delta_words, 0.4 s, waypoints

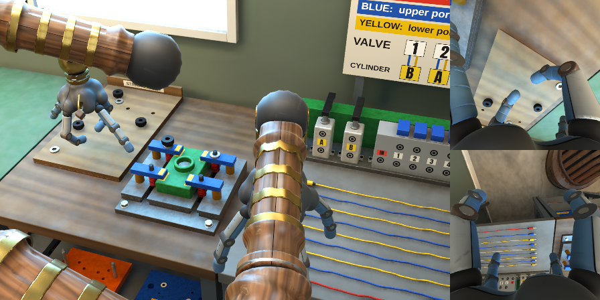R 71 730 659, 0 100 0, -34 0 94, 195, tips 0 -110 179, 109 0 179, 0 109 179, -109 0 179. L -396 860 1198, 0 100 1, -56 1 -83, 38, tips 0 29 163, 145 0 158, 0 -29 163, -146 0 157. Base. Camera 952, -2 61 79, 100 3 0

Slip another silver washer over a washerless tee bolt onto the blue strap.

R left 1 away 1 tipaway 0 L left 128 down 40 away 35 ccw 2 open 1t500500500i500500500m500500500r500500500 B500500500
